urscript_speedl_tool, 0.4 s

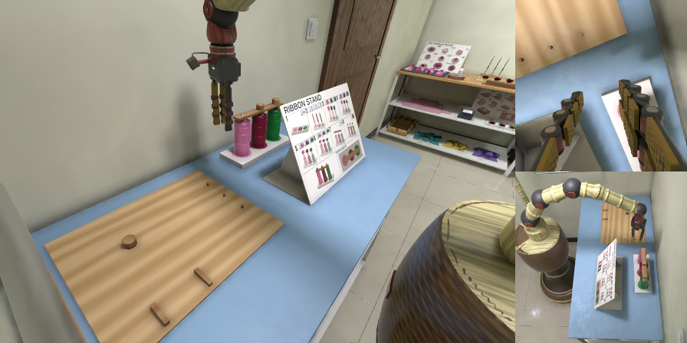R -86 286 696, 0 100 0, -51 0 86, 45. Base. Camera 1262, 3 55 83, 100 -5 0

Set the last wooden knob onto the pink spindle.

speedl(in_tool([0.211, -0.094, 0.074, 0.00, -0.01, -1.77]), a=5)
rq_move(169)
set_base([0.000, 0.000, 0.000])
